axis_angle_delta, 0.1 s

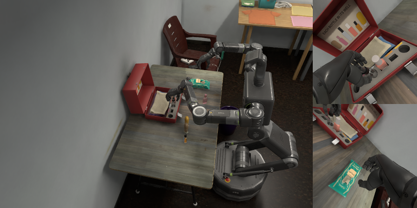R 410 -442 920, 0 0 -100, 98 20 0, 41, tips 15 19 124, 21 74 125, 4 75 125, -13 75 122, -28 77 110. L 600 -85 850, 0 -3 -100, -99 17 0, 45, tips 15 -17 125, 21 -77 126, 4 -77 125, -13 -77 122, -27 -79 109. Base. Camera 335 1354 2257, 19 -68 -71, -97 -24 -4

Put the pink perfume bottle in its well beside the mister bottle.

right rotation: -0.57 -0.82 0.07 0.1; gripper: 4.1; thumb: -0.1 0.0 0.0; index: 0.0 0.0 0.0; middle: 0.0 0.0 0.0; ring: 0.0 0.0 0.0; little: 0.0 0.0 0.0
left position: 0.0 0.0 0.5; gripper: 4.5; thumb: 0.0 0.0 0.0; index: 0.0 0.0 0.0; middle: 0.0 -0.1 0.0; ring: 0.0 0.0 0.0; little: 0.0 0.0 0.0
base: 0.0 0.0 0.0
